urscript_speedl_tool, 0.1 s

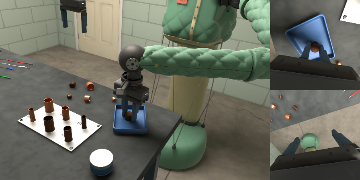R -252 251 969, 0 100 0, -83 0 56, 110. L 12 448 609, 0 100 0, -83 0 56, 29. Camera 469, 3 49 87, 100 -7 0

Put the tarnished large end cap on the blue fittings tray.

speedl(in_tool([0.000, 0.000, 0.000, 0.00, 0.00, 0.00]), a=5) # right
rq_move(0) # right
speedl(in_tool([0.000, 0.000, 0.000, 0.00, 0.00, 0.00]), a=5) # left
rq_move(134) # left
